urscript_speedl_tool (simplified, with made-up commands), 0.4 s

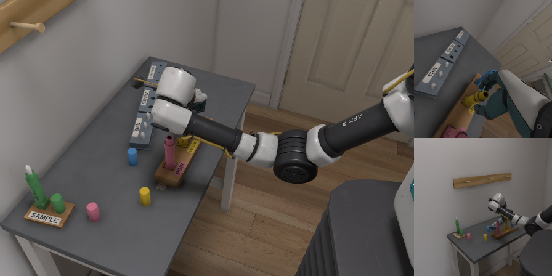R -27 711 773, 0 100 0, 27 0 96, 37, tips 15 21 124, 24 73 125, 6 72 126, -10 42 60, -22 41 54. Base. Camera 833, 4 71 71, 100 -5 0

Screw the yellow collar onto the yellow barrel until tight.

speedl(in_tool([0.000, 0.001, 0.000, 0.00, -0.01, -0.89]), a=5)
rq_move(157)
set_thumb([0.000, 0.000, 0.000])
set_index([-0.002, -0.001, 0.000])
set_middle([0.000, 0.000, 0.000])
set_ring([0.000, -0.003, 0.011])
set_little([0.001, -0.003, 0.011])
set_base([0.000, 0.000, 0.000])
